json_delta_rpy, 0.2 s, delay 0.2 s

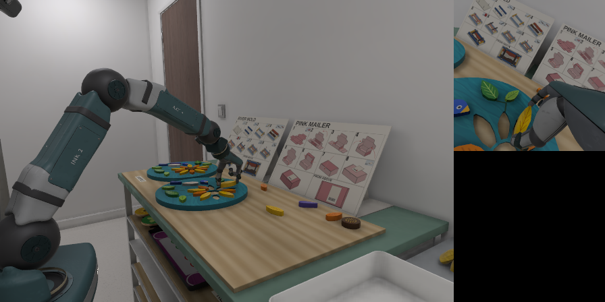R 566 417 63, -9 27 -96, 96 27 -1, 42, tips 15 6 124, 15 83 125, 7 44 66. Base. Camera 313 -607 362, 23 96 -17, 97 -24 -3

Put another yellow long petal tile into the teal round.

{"arm": {"position": {"x": -0.3, "y": 0.3, "z": -6.3}, "grip": 0.29}}
